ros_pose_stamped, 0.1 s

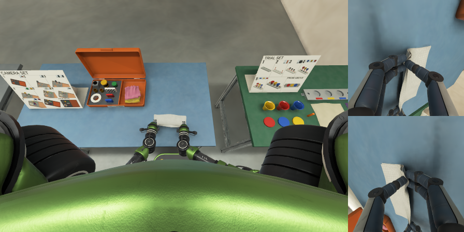R 357 -65 33, 47 -3 -88, -88 6 -47, 0, tips 0 -5 143, 12 7 145, -12 7 145. L 370 132 33, 47 -3 -88, 88 -2 47, 0, tips 0 6 143, 12 -7 145, -12 -6 145. Base. Head 0 69. Camera 87 0 953, 36 0 -93, 0 -100 0
right_pose: {position: {x: 0.3565, y: -0.0652, z: 0.0333}, orientation: {x: -0.664, y: 0.708, z: -0.177, w: 0.165}}
right_gripper: {position: 0.0000}
right_thumb: {thumb_x: 0.0000, thumb_y: -0.0054, thumb_z: 0.1426}
right_index: {index_x: 0.0115, index_y: 0.0066, index_z: 0.1449}
right_middle: {middle_x: -0.0115, middle_y: 0.0067, middle_z: 0.1451}
left_pose: {position: {x: 0.3698, y: 0.1317, z: 0.0333}, orientation: {x: 0.696, y: 0.676, z: 0.161, w: 0.179}}
left_gripper: {position: 0.0000}
left_thumb: {thumb_x: 0.0000, thumb_y: 0.0057, thumb_z: 0.1433}
left_index: {index_x: 0.0115, index_y: -0.0070, index_z: 0.1454}
left_middle: {middle_x: -0.0115, middle_y: -0.0062, middle_z: 0.1454}
base: {forward: 0.0000, left: 0.0000, turn_left: 0.000}
head: {pan: 0.000, tilt: 1.199}

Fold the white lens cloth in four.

right_pose: {position: {x: 0.3550, y: -0.0650, z: 0.0309}, orientation: {x: -0.665, y: 0.708, z: -0.174, w: 0.162}}
right_thumb: {thumb_x: 0.0000, thumb_y: 0.0012, thumb_z: 0.1397}
right_index: {index_x: 0.0115, index_y: 0.0007, index_z: 0.1426}
right_middle: {middle_x: -0.0115, middle_y: -0.0002, middle_z: 0.1421}
left_pose: {position: {x: 0.3694, y: 0.1318, z: 0.0308}, orientation: {x: 0.696, y: 0.676, z: 0.161, w: 0.179}}
left_thumb: {thumb_x: 0.0000, thumb_y: -0.0012, thumb_z: 0.1397}
left_index: {index_x: 0.0115, index_y: -0.0001, index_z: 0.1424}
left_middle: {middle_x: -0.0115, middle_y: 0.0003, middle_z: 0.1427}
head: {pan: 0.000, tilt: 1.197}
